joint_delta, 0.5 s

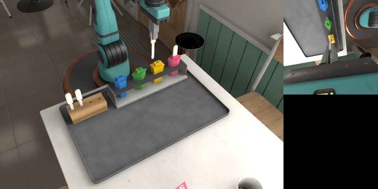R joints 4 -18 113 -1 85 -89, 472 -32 250, 0 -1 -100, -100 9 0, 4. Camera 1082 -497 770, -56 38 -73, 57 82 -2

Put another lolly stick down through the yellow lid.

R474501510506489525496
